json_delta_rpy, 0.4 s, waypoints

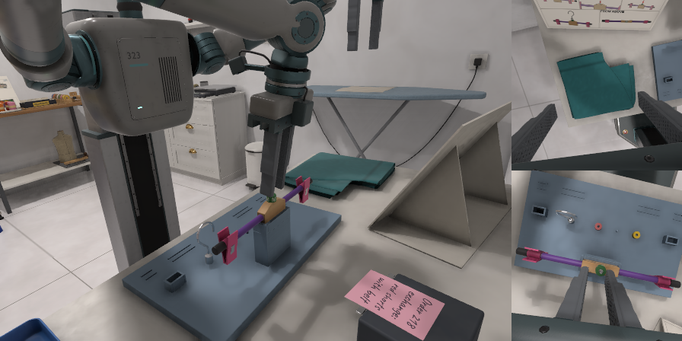R 603 -97 172, -17 -2 -99, -14 99 0, 27. L 560 370 396, 0 0 -100, 0 -100 0, 128. Camera 918 -494 396, -62 70 -36, 76 65 -5

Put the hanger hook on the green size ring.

{"right": {"position": {"x": -28.4, "y": -44.3, "z": 50.2}, "rotation": {"roll": 0.8, "pitch": -3.8, "yaw": 34.5}}, "left": {"position": {"x": 0.2, "y": -0.4, "z": 0.1}, "rotation": {"roll": 0.1, "pitch": -0.1, "yaw": 0.0}}}
